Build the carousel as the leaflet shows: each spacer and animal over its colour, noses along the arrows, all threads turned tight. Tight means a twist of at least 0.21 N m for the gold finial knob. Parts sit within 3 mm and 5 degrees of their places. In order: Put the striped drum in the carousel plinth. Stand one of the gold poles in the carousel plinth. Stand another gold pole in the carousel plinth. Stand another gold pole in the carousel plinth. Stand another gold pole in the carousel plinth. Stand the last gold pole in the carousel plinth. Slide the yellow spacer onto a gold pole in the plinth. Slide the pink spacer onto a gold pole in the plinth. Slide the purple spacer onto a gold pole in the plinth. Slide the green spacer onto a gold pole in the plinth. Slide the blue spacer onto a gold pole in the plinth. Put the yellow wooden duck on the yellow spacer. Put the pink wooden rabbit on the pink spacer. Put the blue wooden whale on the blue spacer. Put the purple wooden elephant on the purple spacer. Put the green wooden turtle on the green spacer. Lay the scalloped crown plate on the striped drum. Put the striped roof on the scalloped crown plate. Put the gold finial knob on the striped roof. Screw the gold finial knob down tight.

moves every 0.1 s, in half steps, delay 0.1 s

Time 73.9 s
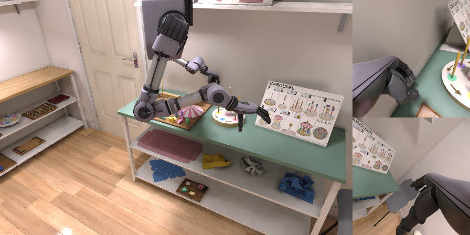C531 R578644469536592487593465510096t515488623i526605624m505606625r484606622l460602603e460626479 L561683656513596474411500455026t515474624i522433626m505433626r489460566l473463560e461601661

L437478517500466500500
L458468500498474500500
L482476495500486500500
L494490498
L500500500500500500500
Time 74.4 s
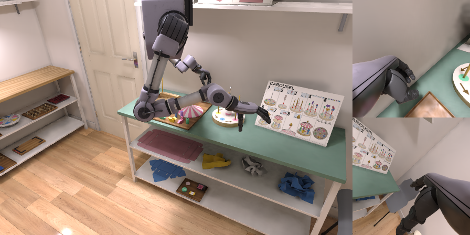C531 R578644469536592487593465510096t515488623i526605624m505606625r484606622l460602603e460626479 L550677659519596478424500435026t515474624i522433626m505433626r489460566l473463560e454588667

hold
L500500500
hold
B495496501
B485489502
B474480502
